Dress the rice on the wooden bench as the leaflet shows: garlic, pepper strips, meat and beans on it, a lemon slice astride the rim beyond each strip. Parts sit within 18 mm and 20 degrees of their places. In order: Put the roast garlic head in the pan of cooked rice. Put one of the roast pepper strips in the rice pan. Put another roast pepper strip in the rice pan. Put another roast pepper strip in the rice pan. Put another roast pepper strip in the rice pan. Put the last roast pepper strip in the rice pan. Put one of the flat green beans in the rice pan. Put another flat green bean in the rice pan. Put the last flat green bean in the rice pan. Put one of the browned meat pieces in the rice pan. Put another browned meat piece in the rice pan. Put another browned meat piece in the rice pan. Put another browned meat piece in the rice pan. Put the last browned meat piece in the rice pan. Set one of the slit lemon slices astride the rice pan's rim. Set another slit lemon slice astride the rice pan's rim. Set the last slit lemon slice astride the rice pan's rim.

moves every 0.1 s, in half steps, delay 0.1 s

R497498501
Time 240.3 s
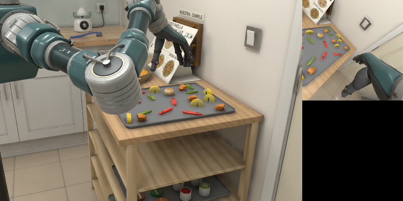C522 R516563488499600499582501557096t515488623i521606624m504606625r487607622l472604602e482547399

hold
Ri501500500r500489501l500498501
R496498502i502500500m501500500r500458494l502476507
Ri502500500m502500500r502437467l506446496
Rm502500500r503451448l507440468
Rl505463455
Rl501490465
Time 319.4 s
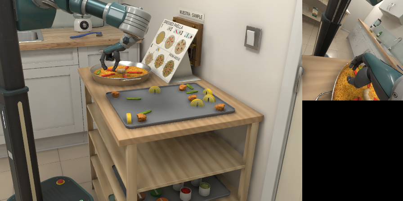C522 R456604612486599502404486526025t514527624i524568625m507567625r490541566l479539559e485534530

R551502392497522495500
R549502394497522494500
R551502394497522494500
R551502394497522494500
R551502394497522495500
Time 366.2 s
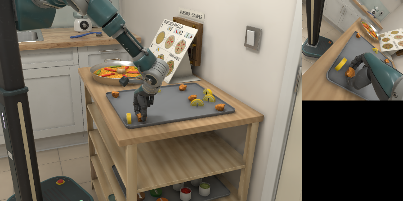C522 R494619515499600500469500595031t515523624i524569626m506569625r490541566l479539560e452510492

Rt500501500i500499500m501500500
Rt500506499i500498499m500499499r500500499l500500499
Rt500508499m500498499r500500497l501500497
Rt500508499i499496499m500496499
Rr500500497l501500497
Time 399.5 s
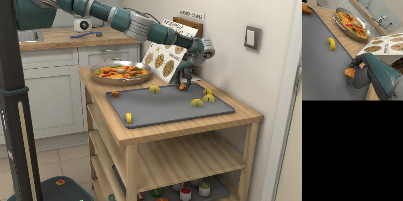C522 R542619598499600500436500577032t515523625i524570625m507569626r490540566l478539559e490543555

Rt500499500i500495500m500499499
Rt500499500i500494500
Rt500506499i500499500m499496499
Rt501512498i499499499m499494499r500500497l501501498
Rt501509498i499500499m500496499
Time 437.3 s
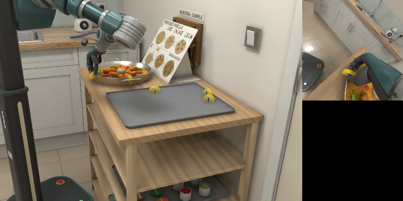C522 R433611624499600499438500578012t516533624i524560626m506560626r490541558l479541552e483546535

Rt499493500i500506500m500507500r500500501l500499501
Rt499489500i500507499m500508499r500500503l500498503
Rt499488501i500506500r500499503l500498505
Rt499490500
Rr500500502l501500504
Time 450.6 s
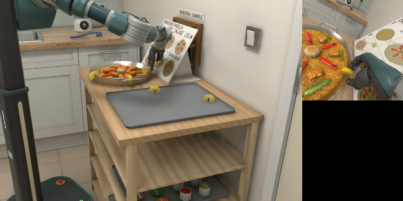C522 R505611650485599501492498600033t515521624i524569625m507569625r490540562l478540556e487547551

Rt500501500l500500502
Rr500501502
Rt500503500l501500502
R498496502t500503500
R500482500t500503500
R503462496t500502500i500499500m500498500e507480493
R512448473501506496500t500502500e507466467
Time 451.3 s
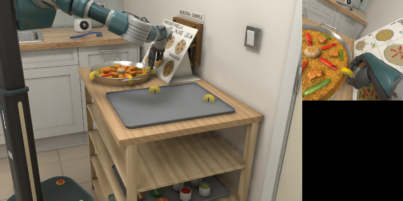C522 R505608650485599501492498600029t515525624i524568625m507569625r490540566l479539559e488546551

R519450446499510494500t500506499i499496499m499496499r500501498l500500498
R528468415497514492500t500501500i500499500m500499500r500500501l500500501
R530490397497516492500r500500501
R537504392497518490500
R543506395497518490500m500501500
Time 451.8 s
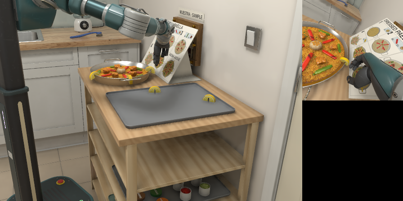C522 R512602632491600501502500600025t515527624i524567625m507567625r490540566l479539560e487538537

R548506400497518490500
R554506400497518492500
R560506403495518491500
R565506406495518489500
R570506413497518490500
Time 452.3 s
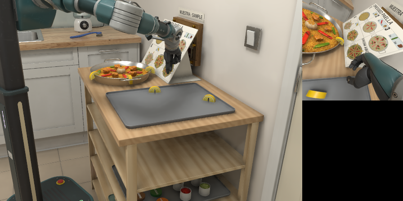C522 R526603607499600499518502598026t515526624i524567625m507567625r490540566l479539560e481531521

R572506415497518490500
R574506417497518490500
R576504418497518490500
R576504418497518490500e502494500
R576504418495518489500
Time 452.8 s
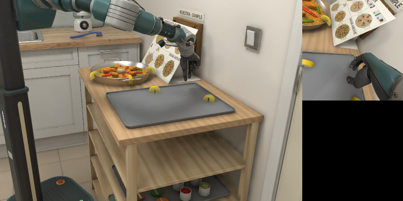C522 R546605586507600497533501594026t515526624i524567625m507567625r490540566l479539560e478528516

R571504421495518489500
R564506428497516492500
R552504443499514492500
R538502459499510494500
R517500478
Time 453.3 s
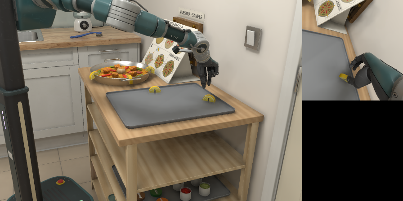C522 R563607568513599493546500589026t515526624i524567625m507567625r490540566l479539560e478528517

R505498493498502498500
R496496499
hold
hold
hold
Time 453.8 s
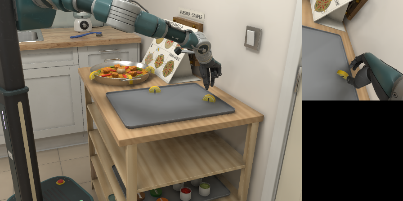C522 R565607566514599492547500588026t515526624i524567625m507567625r490540566l479539560e478529517

hold
hold
hold
R497496504
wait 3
R498514498
R502532498
R502546498
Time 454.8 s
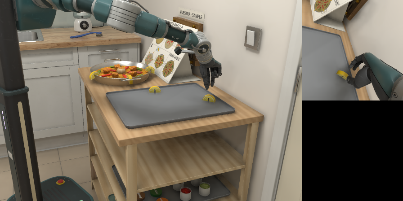C522 R565609566514599492547500588026t515526624i524567625m507567625r490540566l479539560e479531518

R502544498500502500500t500502500i500499500m500498500
R501534496t500503500r500500499l500500499
R500520498t500501500r500500499
R498510500t500503500i500498500m500498500
Rt499500500i500499500m499500500r500500501
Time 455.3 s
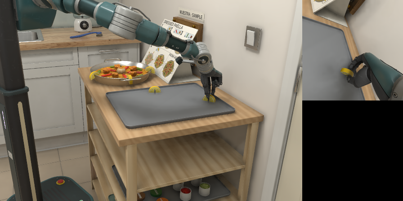C522 R567617565514599492548500588022t515528624i524566625m507566625r490540566l478539559e480535522

Rm499500500r500500501l500500501
Rt500501500i500498500m500497500
Rt500504500i500495500m501495500
hold
Rt500504500i500495500m500495500
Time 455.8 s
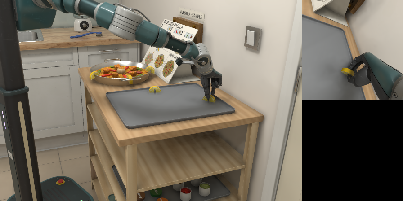C522 R567618565514599492548500588015t515531624i524562625m507561625r490540566l478539560e480536522

Rt500504500i500495500m500495500
Rt500499500i500495500m500495500
Rt500503499i499499499m500499499r500500499l501500499
Rt501509497i499498498m499498498r500500497l501500497
Ri499499499
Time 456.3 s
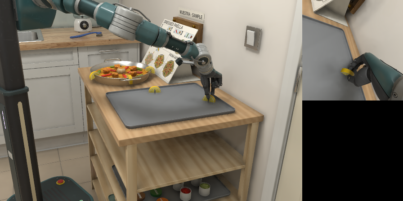C522 R567618565514599492548500588011t515531625i524558625m507558626r490540566l479539559e480536522

Ri500497500m500497499r500500497l501500497
Ri500496499r500500497l500500498
Rr500500497l500500498
Rm499496498r500500497l500500498
hold
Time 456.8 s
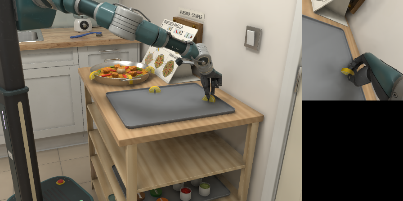C522 R567618565514599492548500588010t515534624i524558625m507559626r490540561l479539555e480536522

R496486499t500507499r500501498l500501498
R496468499
R488448511500494500500
R470436530500484502500r499501499l500501499
R448438553497472504500
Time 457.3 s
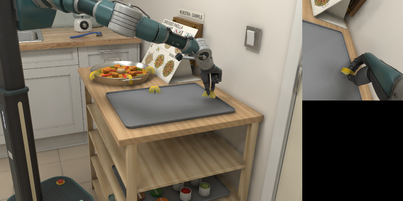C522 R566612566514599492546501589010t515533625i524558625m506558625r490541559l478540553e479533520

R429454573497466506500
R418474586497462508500
R415484589497460510500e507498509
R417486590497460510500e510500515
R419486592497460508500
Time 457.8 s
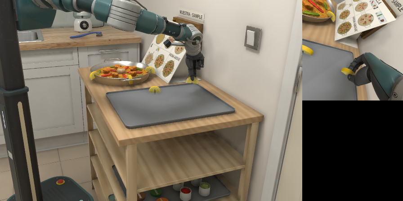C522 R548603585511599493516505599010t515533625i524558625m506558625r490541558l478541552e479528517

R419486594499460508500
R418488596499460508500
R422486596497460508500
R424488597497460508500
R426488599497460508500
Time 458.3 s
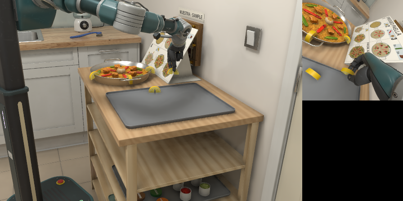C522 R528600609507600494481507598010t515533625i524558625m506558625r490541558l478541552e483532525

R426490599497460510500
R428492601497460508500e525524582
R430494601497460508500e524522592
R430496601499460508500e521522600
R432498602499460510500
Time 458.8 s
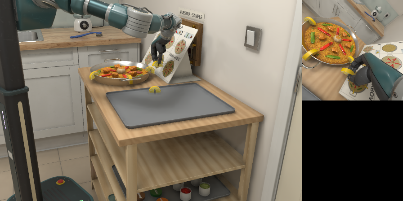C522 R511598634502600493448507585010t515533625i524558625m506558625r490541558l478541552e489538544

R433498604497460508500
R433498606497460508500
R433498606497462508500
R433498604497462508500
R434498602497460506500e473498636
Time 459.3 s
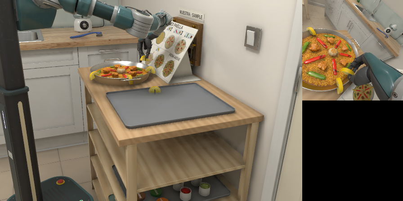C522 R494598660497599490422504563010t515533625i524558625m506558625r490541558l478541552e490543573

R431500604499460506500e462490644
R434506602499462506500
R439516595497464508500t500508497i499496499m501497499r500501499
R450526574497468506500
R467534546499476504500
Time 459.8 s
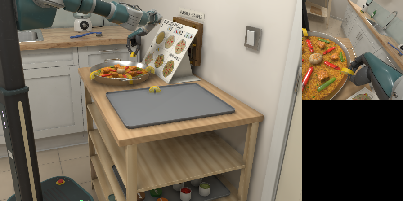C522 R479600685495599487406500534010t515534624i524558625m507559625r490542557l478541552e479542608

R483530518500488502500
R494516501500496500500
hold
hold
hold
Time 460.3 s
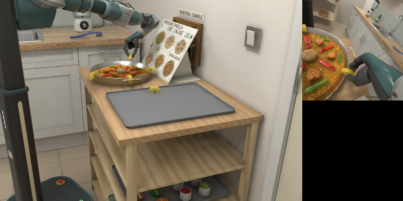C522 R477605689495599486403498525010t514534624i524558625m507559626r490542557l478541552e468541623

hold
hold
Rt501507499
R494498497
R495498495
hold
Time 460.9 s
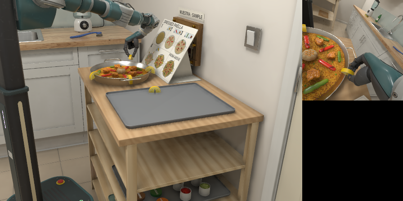C522 R476605689495599486403499526010t515533625i524558625m507559626r490542557l478541552e468541623

hold
hold
R494502497t502508498
R495506495
R495512493
R495516493
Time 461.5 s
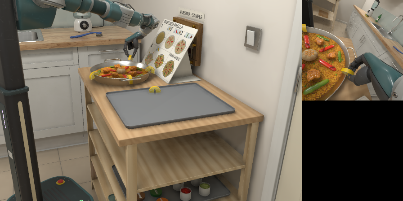C522 R476606688495599486403499526010t515534625i524558625m507559626r490542557l478541552e468541622

R493518491
R493518491
R495514491
R495512493
R495506495
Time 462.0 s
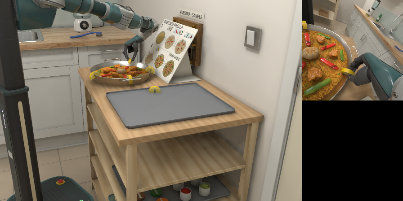C522 R476610687495599486403499526010t515534625i524558625m507559625r490542557l478541552e468544621

hold
hold
Rt501504499i499498500m500498500
Rt500499500i500499500m500499500
Ri500501500m500501500
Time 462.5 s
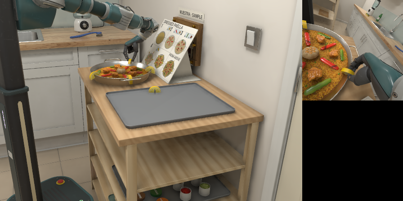C522 R476611687495599486403499526010t515534625i524559626m507559626r490542557l478541552e468544621

Rt500498500i500501499m500502499
Rt500497500i500502499m500503499
Rt500496500i500503500m500503500
Rt500490500i500509500m500508500r500498502l500500502
Rt500488500r500499504
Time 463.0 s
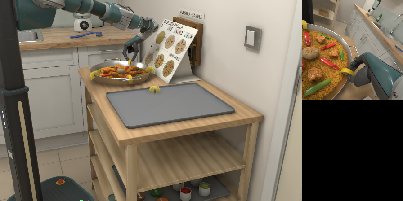C522 R476611687495599486403499526015t515532624i524562625m507563625r490542557l478541552e468544621

Rt500488500i500505500m499505500l501498504
Rr500500502l500499503
Rt500494501r500500502l500500503
Rt500496501r500500502l500500502
Rt500497501r500500502
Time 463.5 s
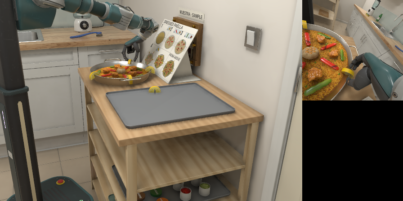C522 R476611687495599486403499526032t515522624i524569625m506569625r490541562l478540557e468544621

Rt500498501r500500502l501500501
Rt500499501r500500502l501500501
Rt499500501r500500502
R496500497l500499501
R496484499t499500500r500499501
R500466498t500503500i500498500m500498500
R509452481500510500500t500507499
R516450456500520500500t500503500i500499500m500499500e568500412
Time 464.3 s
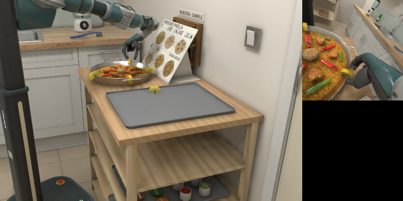C522 R476607687495599486403499526029t515524625i524568625m506568625r490540566l478539559e469543620

R527464423500532500500t500501500e580512376
R534484402500538502500e569516362
R535502390498540502500e550522353
R535506392498540502500e536512358
R533506393498540502500e523506362
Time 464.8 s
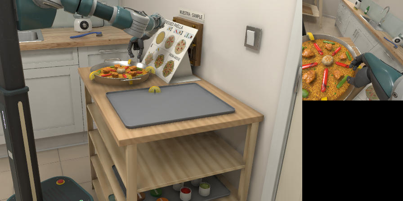C522 R484602666491599487415499552026t515526625i524567625m506568625r490540566l478539559e486546589

R535506392500540502500e514498365
R535506390500540500500
R535506390498540500500
R535506392498540500500
R535506392498540502500
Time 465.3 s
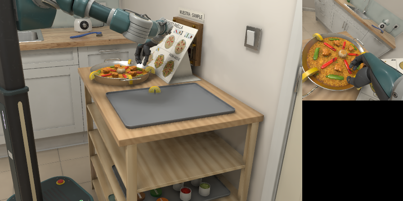C522 R493603639486599490438499579026t515526625i524567625m506568625r490540566l478539559e489545554

R535506392500540502500
R535506392498540500500
R535506390498540500500
R535506392498540500500e468446413
R535506394500538502500e468444425
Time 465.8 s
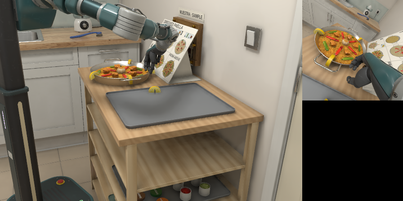C522 R503605612483598495469500595026t515526625i524567625m506568625r490540566l478539559e483537527

R532506401500536500500
R526506417498530500500
R519502438498522500500
R511500465500512500500
R504500486500506500500
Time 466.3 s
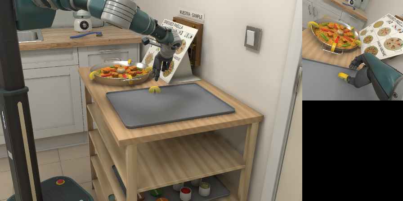C522 R510606591482598499495500600026t515526625i524567625m506568625r490540566l478539559e475525512

hold
hold
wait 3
R498498502
R497500504
hold
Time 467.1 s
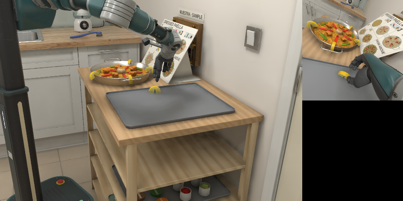C522 R510607590482598499496500600026t515526625i524567625m506568625r490540566l478539559e475524511

hold
hold
R494514501
R492532501
R490546501
R490544501t500502500i500498500m500498500
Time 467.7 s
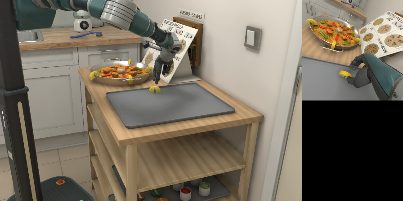C522 R510611591482598499496500600026t515526625i524567625m506568625r490540566l478539559e475525512

R490534501t500506499
R492524501t500502500
R494512501
hold
Rt500499500
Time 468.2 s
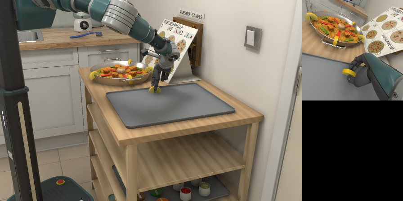C522 R508618591482598499496500600022t515529625i524565625m506566625r490540566l478539559e476529514

Rt500503500i500497500m500497500
Rt500505500i500495500m500495500
R498498500t500506500i500495500m500495500
Rt500506500i500494500m500495500
Rt500506500i500494500m500495500
Rt500503499i500499499m500499499
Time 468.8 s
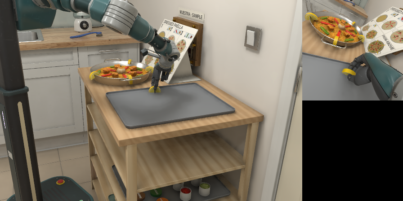C522 R508618591482598499496500600012t515534625i524560626m506561626r490540566l478539559e476529514

Rt501507497i499498498m500498498r500500499l501500499
Rt501509496i499497498m500497498r500500497l501500497
Rt501509497i499496499
Rt501508498i499495499m500496499r500500497l501500497
Rr500500497
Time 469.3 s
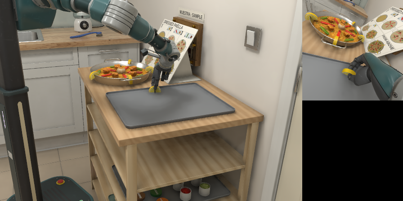C522 R509618591482598499496500600010t515535624i524560625m507560625r490540563l479539557e476529514

Rl500501498
Rr500500497l500501498
hold
R498488500
R498470500r500501499l500501499
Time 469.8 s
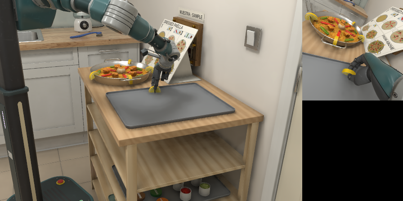C522 R508618591482598499496500600010t515535624i524559625m507560625r490540559l479540554e476529514

R491444507498504498500
R479420517499508496500
R461418537499512494500i499496499r500501499l500500499
R439436560497516492500
R420464580497518492500
